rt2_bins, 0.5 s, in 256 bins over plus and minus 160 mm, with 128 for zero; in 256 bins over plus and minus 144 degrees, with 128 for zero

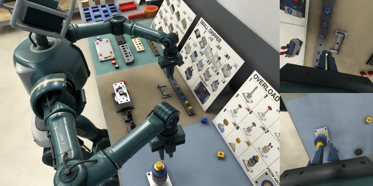R 361 -432 174, 0 0 -100, 100 1 0, 20. L 558 68 81, 0 1 -100, -100 -2 0, 7. Base. Camera 201 -889 938, 14 71 -69, 96 -26 -7

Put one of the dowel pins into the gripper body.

0 128 128 128 128 128 128 208 38 136 150 128 128 128 254 128 128 128
